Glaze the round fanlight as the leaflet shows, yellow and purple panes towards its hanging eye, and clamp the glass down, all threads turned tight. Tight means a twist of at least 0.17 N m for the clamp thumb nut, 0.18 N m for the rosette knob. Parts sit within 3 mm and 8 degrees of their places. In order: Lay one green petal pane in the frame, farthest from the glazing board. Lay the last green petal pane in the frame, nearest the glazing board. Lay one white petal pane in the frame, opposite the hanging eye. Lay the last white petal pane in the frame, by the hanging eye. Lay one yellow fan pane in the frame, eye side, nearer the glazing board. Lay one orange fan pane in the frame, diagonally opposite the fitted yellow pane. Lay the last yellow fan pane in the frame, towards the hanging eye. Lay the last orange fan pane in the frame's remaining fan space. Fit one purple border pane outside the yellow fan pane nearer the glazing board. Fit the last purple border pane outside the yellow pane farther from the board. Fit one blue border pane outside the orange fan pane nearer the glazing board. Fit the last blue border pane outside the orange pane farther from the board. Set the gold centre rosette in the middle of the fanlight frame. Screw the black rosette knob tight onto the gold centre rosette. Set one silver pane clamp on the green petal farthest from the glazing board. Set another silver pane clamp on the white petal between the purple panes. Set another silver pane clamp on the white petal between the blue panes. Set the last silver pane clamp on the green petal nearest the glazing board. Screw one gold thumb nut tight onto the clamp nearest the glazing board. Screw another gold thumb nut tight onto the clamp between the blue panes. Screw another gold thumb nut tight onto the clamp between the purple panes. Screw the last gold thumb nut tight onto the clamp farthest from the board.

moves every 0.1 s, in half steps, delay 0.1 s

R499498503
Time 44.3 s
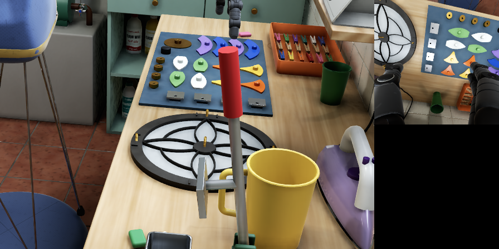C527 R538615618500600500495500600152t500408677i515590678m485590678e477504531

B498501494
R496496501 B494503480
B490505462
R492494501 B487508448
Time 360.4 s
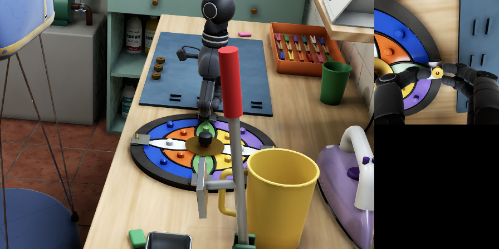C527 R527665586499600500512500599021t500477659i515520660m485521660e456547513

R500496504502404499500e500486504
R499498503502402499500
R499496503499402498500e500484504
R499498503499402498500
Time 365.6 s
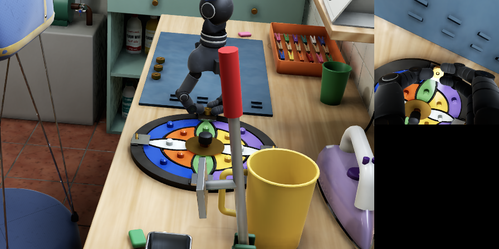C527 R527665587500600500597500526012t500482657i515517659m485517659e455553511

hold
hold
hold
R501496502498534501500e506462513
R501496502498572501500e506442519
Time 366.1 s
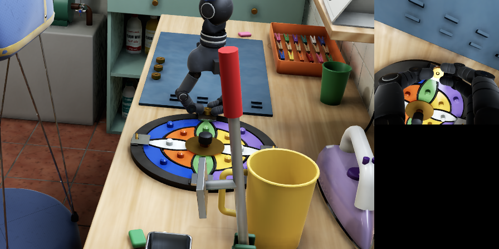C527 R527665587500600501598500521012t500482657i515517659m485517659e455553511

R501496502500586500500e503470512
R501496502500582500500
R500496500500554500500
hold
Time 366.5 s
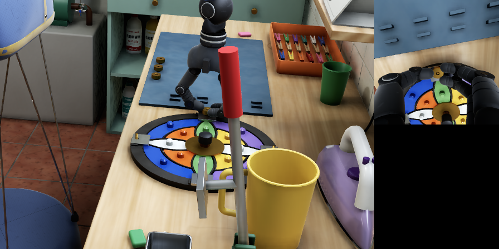C527 R527665587501600500593500464012t500482657i515517659m485517659e455546513

hold
hold
hold
R500496500501500502500t500506497i500495497m500495497
Rt500501500i500499500m500499500
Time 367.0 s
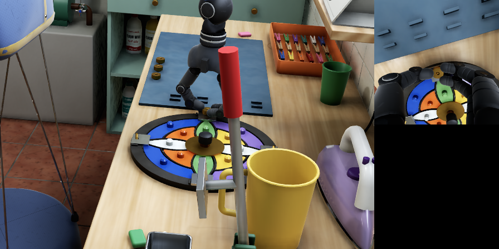C527 R527665587501600500592499460012t500482657i515517659m485517659e455547513

Rt500498500i500502500m500501500
Rt500497500i500503500m500503500
Ri500503500
Rm500502500
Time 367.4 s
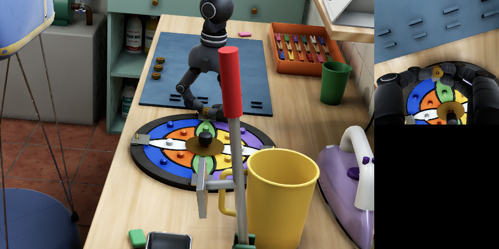C527 R527665587500600500592500460017t500479658i515518659m485519659e455547513

Rt500500499
hold
R499498503500478500500
R499498503500438500500e502488505
R498496501500410500500
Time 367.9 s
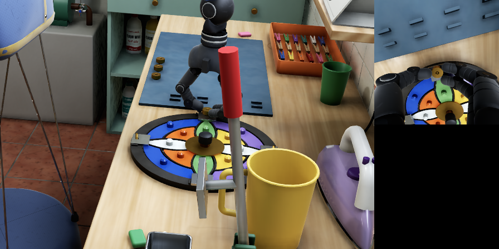C527 R527665587500600501594500466018t500479657i515520660m485520659e455547513

R498496501500402500500e500484504
R500496500500402500500
R500498500500402500500e499484503
R500496500502400499500
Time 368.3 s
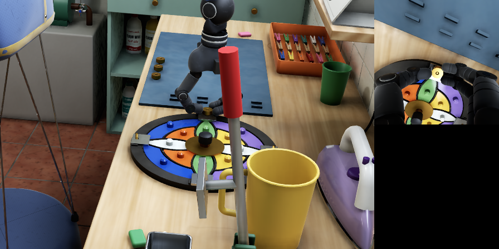C527 R527665587500600500594500533019t500479657i515520660m485520659e456543515

R498496501500400500500t500500501e500484504
R499496503500400500500t500502500i500498500m500499500
R499498503500400500500t500504499i500497499m500497499e504484509
R501498502500400500500t500508497i500494498m500494498
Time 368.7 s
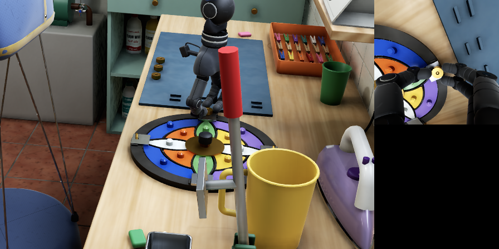C527 R527665587499600500548500588018t500479658i515520660m485520659e456539516

R501496502502400499500t500512495i500491496m500491496e501482508
R499496503500446500500t500511494
R499496503499524498500m500492496
R497498503500580500500t500510495i500491496m500491496
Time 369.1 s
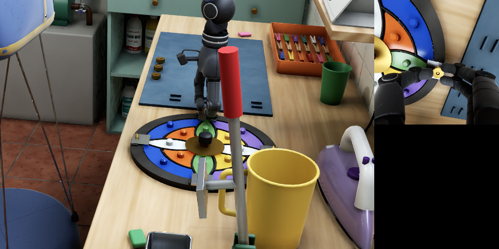C527 R527665586499600500488500599013t500482657i515518659m485518659e456535518

R497498503500598500500t500511494i500490495e498522490
R499498503498600501500t500512494m500490495
R500498504498572501500
R501496502500536500500
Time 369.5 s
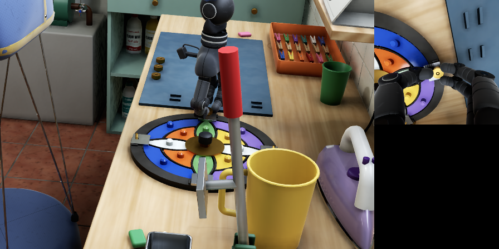C527 R527665586500600500549500587012t500482657i515516659m485518659e456539516

hold
hold
hold
R501498502498542501500e501508497
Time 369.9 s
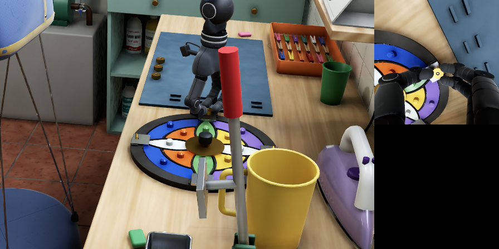C527 R527665587500600501561500579012t500482657i515516659m485518659e455540515

R501498502498584501500
R501498502498576501500
R503498501499538498500
hold
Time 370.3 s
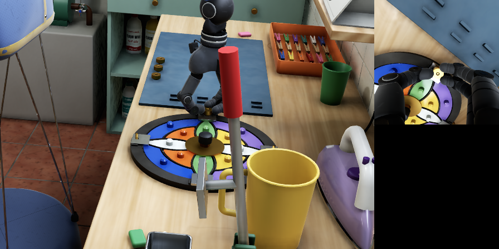C527 R526665587499600500588500547012t500482657i515515659m485519659e456542515

R502498499500504500500
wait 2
Rt500508496i500495497m500491496
Rt500502499i500498499m500497499
Rt500499500i500501500m500501500
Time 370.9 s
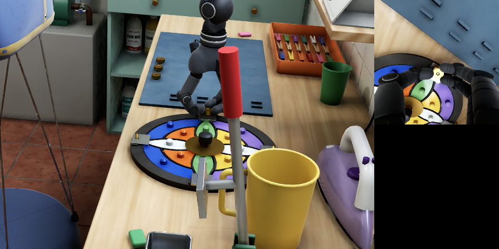C527 R526665587500600501589500546012t500482657i515515659m485519659e455543514

Rt500498500i500503500m500503500
Rt500497500i500504500m500504500
Rt500497500i500504500
Rt500497500i500503500m500501500
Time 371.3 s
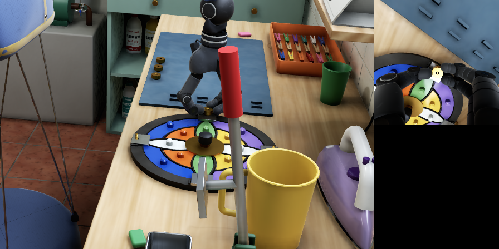C527 R527665587500600501589500545018t500479657i515518659m485521659e455543514

R499496503i500502500
Ri500502500
Rt500499501
Ri500502501m500501501
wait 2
R499488503t500498500i500503500m500502500e498492501
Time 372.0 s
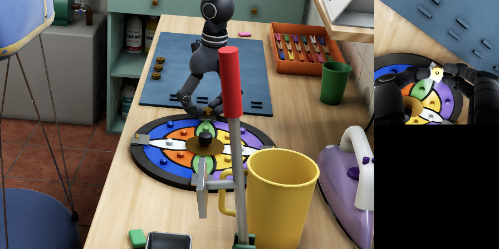C527 R527665587500600500589500545023t500476658i515522660m485522660e455543514

R497478503
R495462504500496500500i500502500
R494452507500490500500
R489454520500474500500
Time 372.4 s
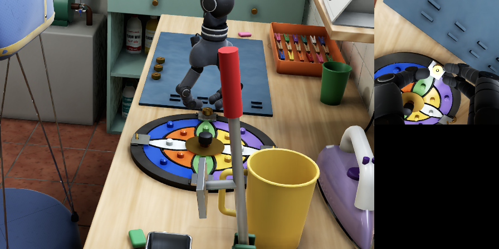C527 R526659587500600501588500547027t500475658i515524660m485524660e454540515

R482464537500456500500e504474514
R473478552498436501500e514474520
R465486560498424501500e517478523
R463490565500418500500e517480523
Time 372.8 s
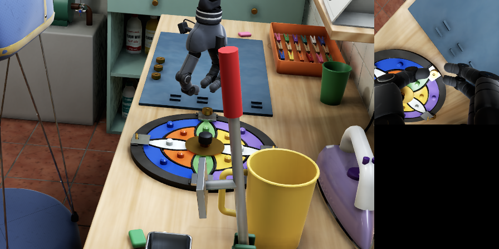C527 R522653595500600500565500576027t500474658i515524660m485524660e455534517

R463490563500418500500e516482521
R463490563501418502500e520482524
R464490562501418502500e520484526
R465492564501418502500e520482526
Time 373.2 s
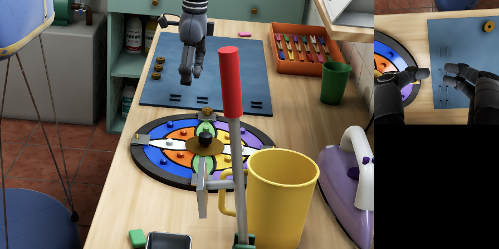C527 R514652608500600499511501599027t500474658i515524660m485524660e459529523

R463496565503418501500e521486528
R463500563501418502500e527492530
R464504562500418500500e527492532
R464504562502420499500e527490536
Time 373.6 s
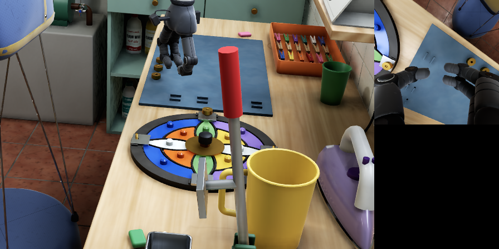C527 R507652621500600499452500588027t500474658i515524660m485524660e464525530

R463504563503418501500e527492536
R463504563501418502500e531496539
R464506562500420500500e532498541
R468510556502428499500e528498538
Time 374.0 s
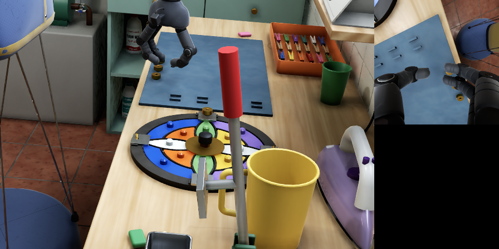C527 R500653634500600499410500544027t500474658i515524660m485524660e471522540

R472516545502440499500
R481526531500462500500
R489534518501480502500
R495528509501492502500
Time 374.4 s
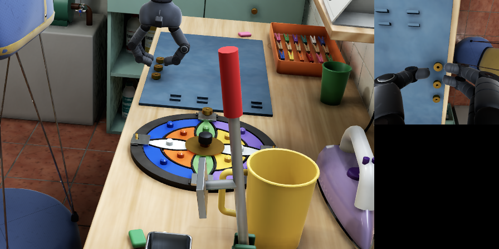C527 R495658642500600499400500508027t500474658i515524660m485524660e477522548

R498518501
R498508501
hold
hold
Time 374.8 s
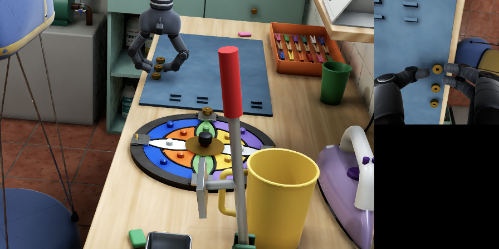C527 R495662642500600500400500506027t500474658i515524660m485524660e480526549

hold
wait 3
R499502503
R499508503
R497514503
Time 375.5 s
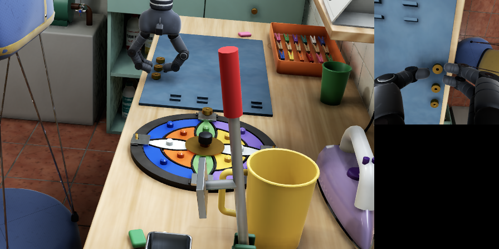C527 R495663642500600500400500506027t500474658i515524660m485524660e480526549

R497518503501500497500
R497516503e503512497
R496514502500500500500
R499508503
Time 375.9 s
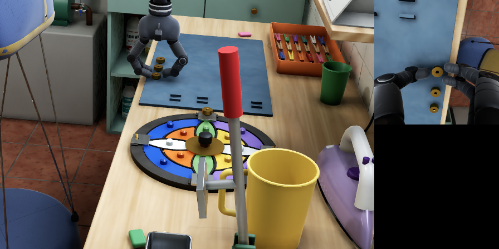C527 R495666643500600500400500506027t500474658i515524660m485524660e481529549

R499504503
hold
Rt500505500i500496500m500496500
Rt500506500i500495500m500495500
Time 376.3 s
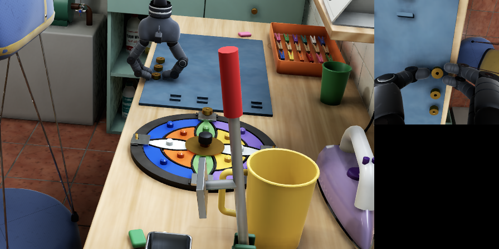C527 R495668643500600500400500506027t500474658i515524660m485524660e482530549

Ri500495500m500495500
Rt500503500i500495500m500495500
Rt500502500i500495500m500495500
Rt500498500i500499500m500499500
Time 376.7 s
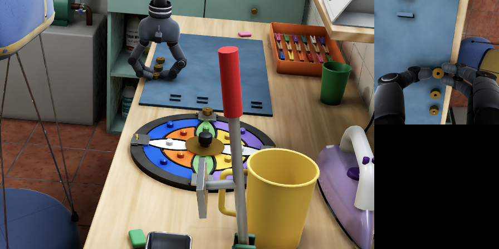C527 R495668643500600500400500506016t500480659i515519660m485519660e482530549

Rt500500499i500499499m500499499
Rt500502498i500499498m500498498
Rt500504498i500498498m500497498
hold
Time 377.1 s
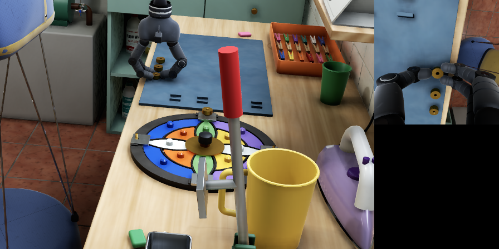C527 R495668643500600500400500506016t500479658i515518660m485518660e482530549

Rt500504498i500497499m500496499
hold
Rt500504499
hold
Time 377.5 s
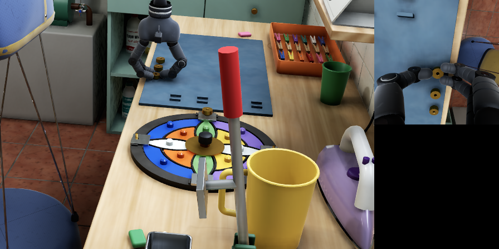C527 R495668643500600500400500506014t500480657i515517659m485517660e482530549

R499496503
R499492503i500496499m500496498
R499480503
R498466501
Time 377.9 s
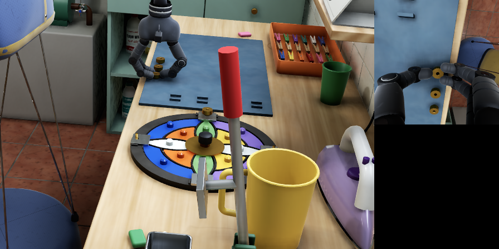C527 R495667643500600500400500506014t500480658i515517659m485517660e482529549

R497452497500496500500
R497444488500490500500
R496448462500474500500e451464459
R493460435500454500500e437472438
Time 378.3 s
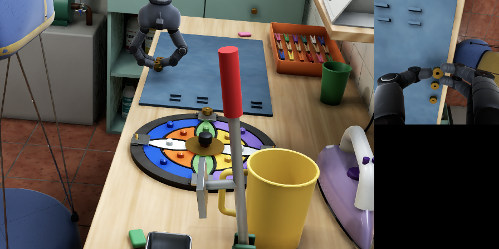C527 R494657641501600500400501501014t500480658i515517660m485517660e477524547

R491472412500438500500e424486420
R490482399500430500500e417496414
R488488400498428501500
R489488402498428501500
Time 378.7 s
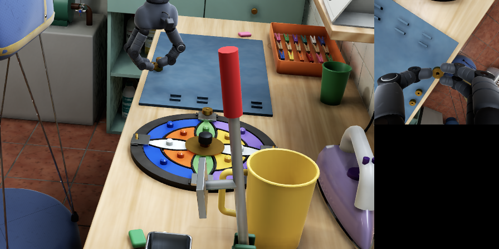C527 R493652621501600501410501457014t500480658i515517660m485517660e462519531

R490488401498428501500
R490490401500430500500e413512429
R488494400497430499500e414512436
R489498402497430499500e416518439
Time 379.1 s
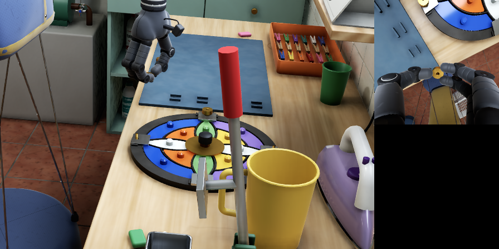C527 R491650599500600501444501417014t500480658i515517660m485517660e444521515

R489504404498430501500e419526442
R490506401498428501500e418528445
R489506404497430499500e420528450
R490506406499432498500e420530455
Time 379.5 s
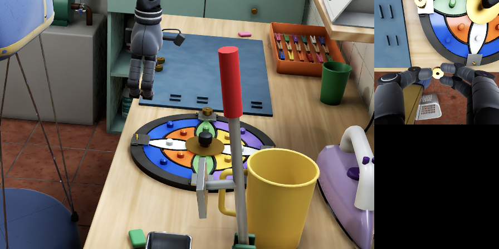C527 R489652578500600501493501400014t500480658i515517660m485517660e426525502

R488510406498434501500e426532459
R490512406498432501500e431534463
R493520426497446499500e451530474
R494526448497462499500
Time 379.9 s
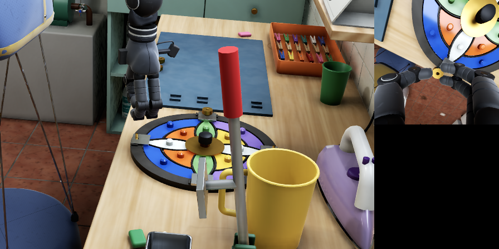C527 R487655558500600502541502409014t500480658i515517660m485517660e410532494

R496526476497480499500
R499518494e499528492
R498510501e502524495
R498502501498500501500
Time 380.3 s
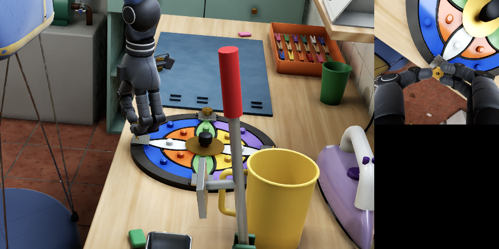C527 R486660552500600501552501414014t500480658i515517660m485517660e406537491

hold
Rt500505498i500498500
R497498503
hold
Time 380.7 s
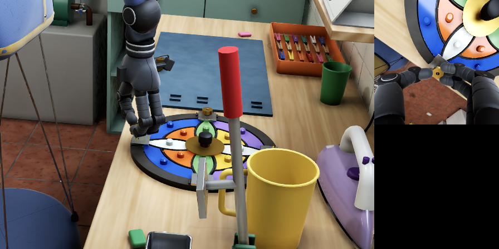C527 R486660552499600500552501414014t500480658i515517660m485517660e406538491

hold
hold
Rt500503498m500497499
hold
R499496503
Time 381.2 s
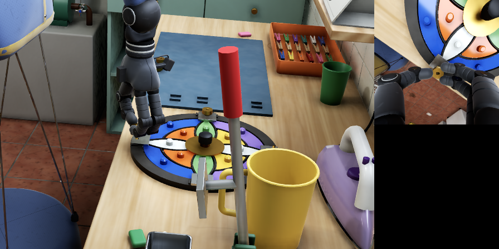C527 R486660552499600500552501414014t500481658i515517661m485517660e406538491

hold
hold
R499498503
R499500503499500498500
R500502500
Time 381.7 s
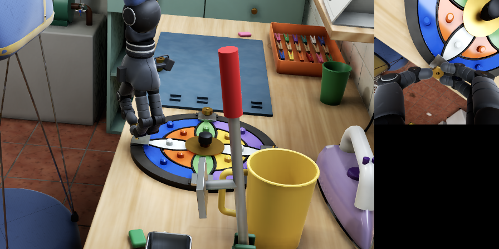C527 R486661552500600500552500414014t500480658i515517660m485517660e407538491

R500504500
R500504500
R499504503
R499504503
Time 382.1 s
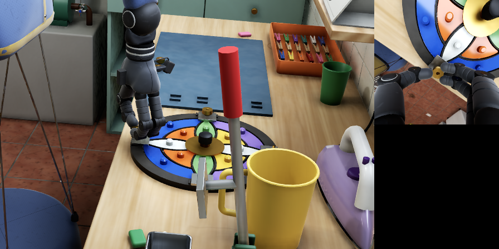C527 R487662552500600500552500414014t500481658i515517660m485517660e407538491

R499504503
hold
hold
hold
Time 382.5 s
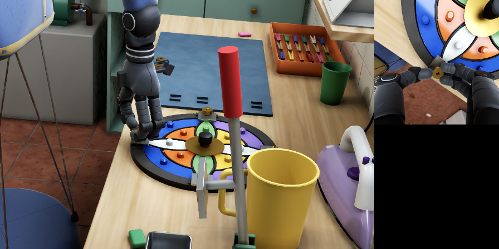C527 R487663552500600500552500414014t500480658i515517661m485517660e407539491

hold
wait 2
R498504501t500505498i500495497m500495498
R498508501500506500500t500508496i500493496m500493497
R500508500500538500500
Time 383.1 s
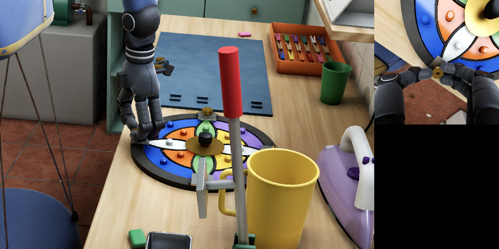C527 R487664552500600500551500414013t500481658i515516660m485517660e407539491

R501502502500574500500t500510495m500493497e496510495
R502500499500594500500t500511495i500494498m500493497
R502500499500598500500t500511495m500492497e499510498
R502500499500600500500t500512494i500493497m500491496
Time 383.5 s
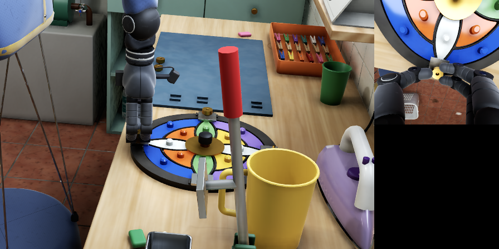C527 R487664552500600500501500400012t500481658i515514659m485516659e407541490

R500500500500598500500i500494497
R499500498500598500500t500511495e497512497
R499500498500598500500t500510495
R499500498500598500500i500495498m500492497e494508496
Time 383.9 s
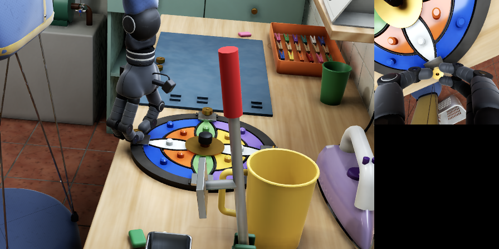C527 R487664552500600500436500423011t500481657i515514659m485516659e407542490

R499500498500598500500
R497500499498598501500i500496498
R497500499500598500500e497512497
R497500499500598500500
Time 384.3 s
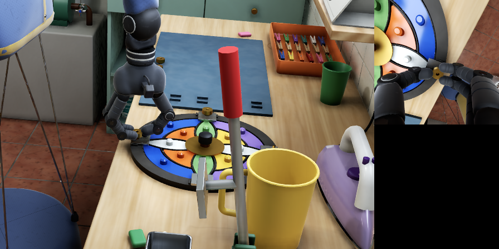C527 R487665552500600500401500484011t500481657i515514659m485516660e407544489

R496500500500598500500
R496500500500598500500e494510496
R496500500500598500500
R496500502500598500500
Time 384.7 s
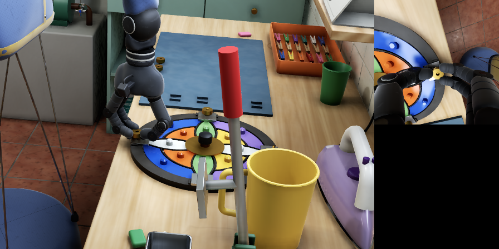C527 R487665551500600500415500552011t500481657i515514659m485516660e406545489

R496500502500598500500e497510497
R496498502500598500500
R495498502500598500500e497510499
R495498504500598500500
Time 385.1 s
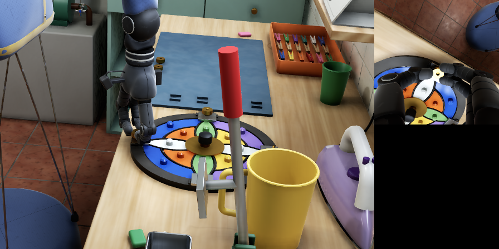C527 R487665551500600500470500595011t500482657i515515659m485516660e406546488

R497498503498598501500e498508496
R497498503500596500500
R498498505500596500500e500506500
R498498505500594500500
